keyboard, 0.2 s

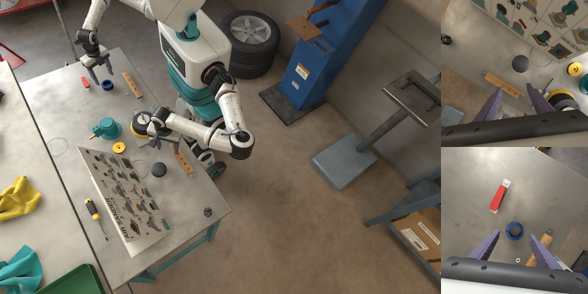R -526 1128 982, 0 100 0, 60 0 80, 82. L -145 1066 542, -1 100 1, -97 -1 24, 67. Base. Camera 1203, 7 88 46, 100 -8 0

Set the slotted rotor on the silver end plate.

L> d31 f7 s41 q7 x3
